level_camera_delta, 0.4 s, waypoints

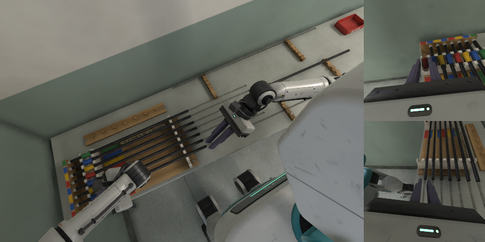R 54 708 195, -59 69 -41, -39 21 90, 17. L -352 700 -18, -71 63 -32, -41 0 91, 25. Base. Camera 775, -7 92 38, 100 8 0

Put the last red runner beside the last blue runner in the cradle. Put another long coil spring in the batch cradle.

R503500501500500500500 L499498502501500500495 B500500500
